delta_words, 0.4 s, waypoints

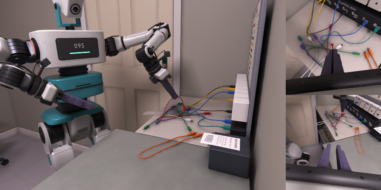R -224 226 680, 70 54 47, 56 0 -83, 19. L 145 259 871, 55 81 20, 34 0 -94, 3. Base. Camera 1193, -1 27 96, 100 4 0

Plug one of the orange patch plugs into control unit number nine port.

R right 0 L left 25 up 23 near 35 tipaway 1 ccw 4 tipright 2 close 3 B500500500
